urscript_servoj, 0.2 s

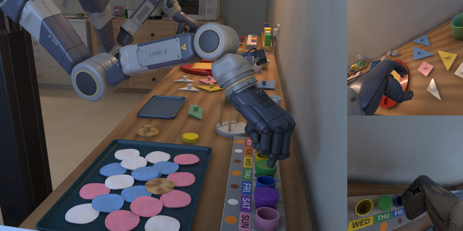R joints 8 52 9 54 -19 -68 19, 688 -366 78, 3 -1 -100, 84 -55 3, 0, tips 21 44 80, 17 48 125, 6 44 74, -10 40 66, -22 39 60. L joints 77 32 -30 110 31 -100 -10, 381 479 143, 0 0 -100, -94 -35 0, 49, tips 15 -15 124, 24 -79 125, 6 -79 125, -10 -40 66, -21 -39 60. Torso joints 546. Base. Camera 650 -976 384, -21 91 -35, 98 22 -1
servoj([0.1313, 0.9049, 0.1627, 0.9385, -0.3382, -1.1868, 0.3263]) # right
rq_move(255) # right
set_thumb([0.021, 0.044, 0.080]) # right
set_index([0.017, 0.048, 0.125]) # right
set_middle([0.006, 0.044, 0.074]) # right
set_ring([-0.010, 0.040, 0.066]) # right
set_little([-0.022, 0.039, 0.060]) # right
servoj([1.3509, 0.5512, -0.5289, 1.9269, 0.5431, -1.7426, -0.1691]) # left
rq_move(126) # left
set_thumb([0.015, -0.015, 0.124]) # left
set_index([0.024, -0.079, 0.125]) # left
set_middle([0.006, -0.079, 0.125]) # left
set_ring([-0.010, -0.040, 0.066]) # left
set_little([-0.021, -0.039, 0.060]) # left
set_torso([0.546])
set_base([0.000, 0.000, 0.0000])

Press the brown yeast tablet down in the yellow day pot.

servoj([0.0580, 0.8090, 0.1315, 1.0716, -0.4034, -1.1670, 0.4245]) # right
set_index([0.016, 0.048, 0.125]) # right
set_middle([0.006, 0.043, 0.075]) # right
set_ring([-0.010, 0.040, 0.067]) # right
set_index([0.024, -0.079, 0.126]) # left
set_middle([0.006, -0.079, 0.126]) # left
set_ring([-0.010, -0.040, 0.065]) # left
set_little([-0.022, -0.039, 0.059]) # left
